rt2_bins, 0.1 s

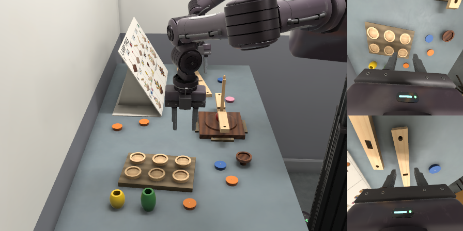R 499 -377 45, -16 30 -94, -89 -46 0, 50. L 395 281 172, 0 0 -100, -97 -25 0, 43. Base. Camera 166 1192 764, 24 -83 -51, -96 -28 1

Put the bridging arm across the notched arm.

0 129 128 122 128 126 130 140 128 128 128 128 128 128 154 128 128 128
